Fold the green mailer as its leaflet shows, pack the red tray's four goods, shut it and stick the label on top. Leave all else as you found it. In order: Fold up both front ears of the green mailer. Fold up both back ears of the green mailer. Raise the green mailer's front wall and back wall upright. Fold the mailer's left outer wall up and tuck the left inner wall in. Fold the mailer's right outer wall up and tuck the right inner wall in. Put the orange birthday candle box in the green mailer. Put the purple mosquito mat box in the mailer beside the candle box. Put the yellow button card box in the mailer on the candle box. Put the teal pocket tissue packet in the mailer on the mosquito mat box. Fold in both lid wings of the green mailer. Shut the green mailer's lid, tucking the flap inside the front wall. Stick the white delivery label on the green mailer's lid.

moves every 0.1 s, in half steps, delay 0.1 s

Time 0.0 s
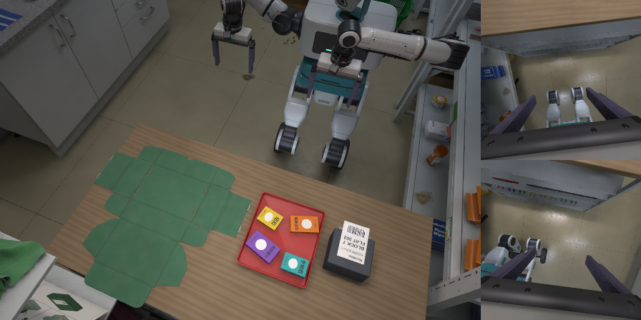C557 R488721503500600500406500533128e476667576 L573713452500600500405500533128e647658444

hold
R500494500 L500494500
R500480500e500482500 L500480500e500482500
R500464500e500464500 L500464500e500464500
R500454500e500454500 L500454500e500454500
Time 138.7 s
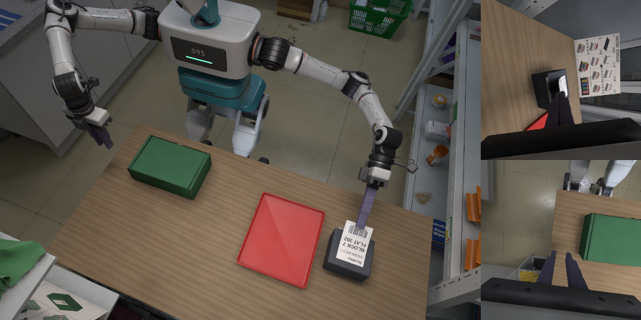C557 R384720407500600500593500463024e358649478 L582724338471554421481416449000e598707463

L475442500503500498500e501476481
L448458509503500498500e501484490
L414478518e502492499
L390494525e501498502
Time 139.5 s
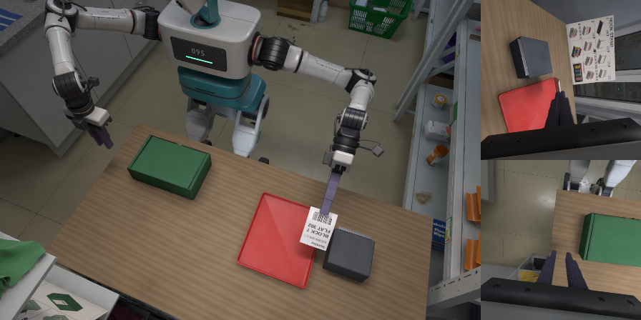C557 R384719407500600500593500463024e358648478 L547711344472558423480418446000e598698457

L379502529
L379500529
L376500528
L377502530
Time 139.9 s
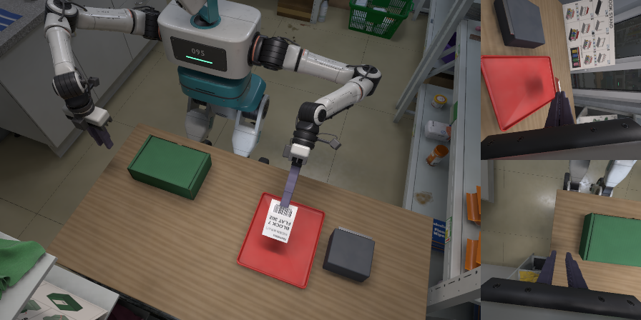C557 R384720407500600500593500463024e358648478 L524711349472558423480418446000e597688450

L380502531
L382500534
L385500539
L388502546
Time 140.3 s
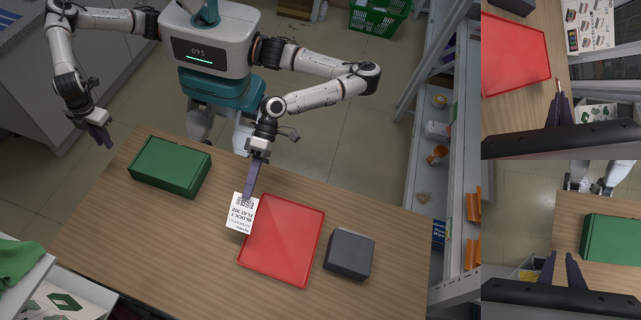C557 R384720407500600500593500463024e358648478 L494711357472558424480419446000e582667429

L391500554
L394500560
L399500566e383450451
L402500571e380452462
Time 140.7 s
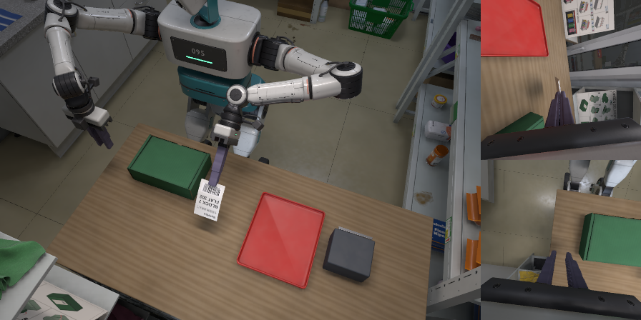C557 R384720407500600500593500463024e358648478 L470712368472558424480419446000e559655415

L404500579e372458473
L408502586e367466483
L412500588e365470496
L413500590
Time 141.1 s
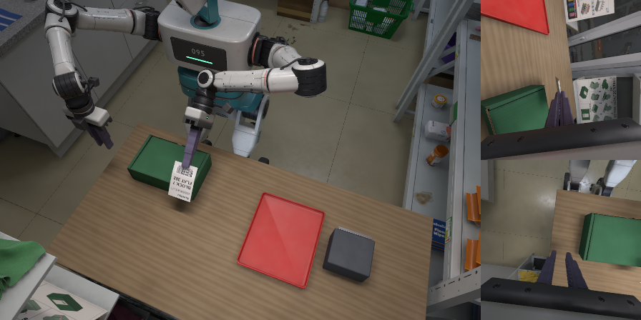C557 R384720407500600500593500463024e358649478 L452712383472558423480418446000e537649410

L411502591e364476523
L418502583e376476537
L449500552
L483500519
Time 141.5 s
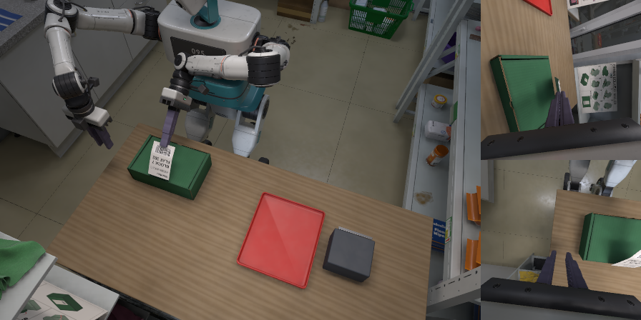C557 R383720408500600500593500463024e358649478 L431712404472558423480419446000e505643416

hold
hold
hold
hold
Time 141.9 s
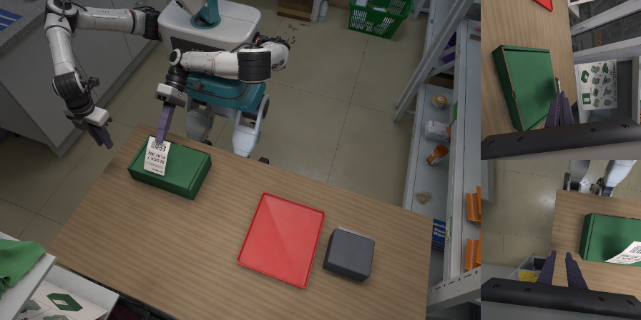C557 R384720407500600500593500463024e358649478 L430712405472558424480419445000e505643416

L502500499
L502500499
hold
hold
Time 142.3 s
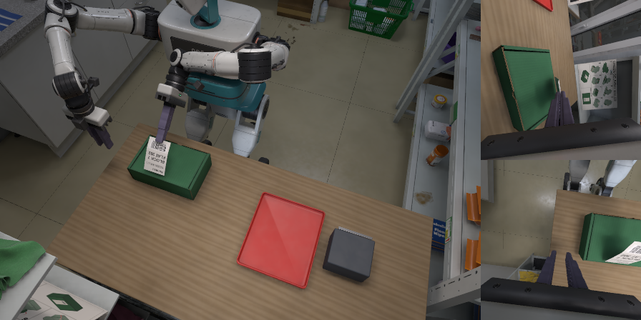C557 R384720407500600500593500463024e358649478 L431712405471558424480419445000e505643416

L500516500
R508500498 L501532502498500501500
R541500484 L506538515
R576500469500498500500 L509536525
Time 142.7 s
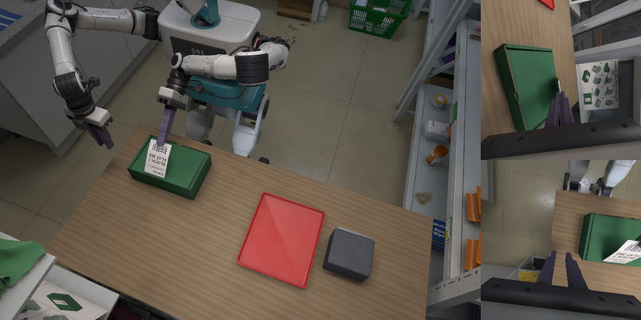C557 R385720407500600500593500463024e358648478 L431716405471557423480418446000e504644415

R593500462 L510532522
R595502461 L507528517
R593502462500498500500 L505524513
R594500463 L504524511
